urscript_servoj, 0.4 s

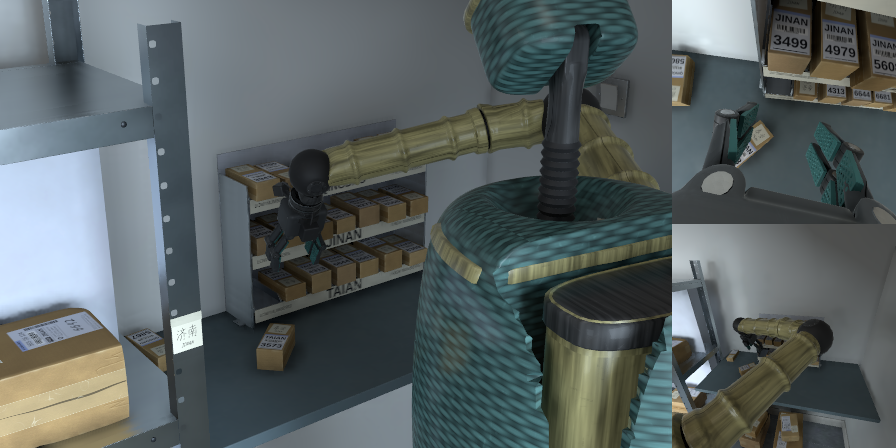R joints 104 26 74 101 -108 -72 80, 827 19 199, 47 0 -88, -1 -100 0, 73. Torso joints 642. Base. Camera -758 665 910, 85 -40 -35, -43 -90 -1
servoj([1.8122, 0.4547, 1.2925, 1.7669, -1.8804, -1.2499, 1.4011])
rq_move(88)
set_torso([0.642])
set_base([0.000, 0.000, 0.0000])

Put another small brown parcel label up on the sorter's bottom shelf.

servoj([1.7878, 0.3302, 1.2685, 1.7758, -1.8973, -1.3953, 1.7875])
set_base([0.000, 0.000, -0.0005])
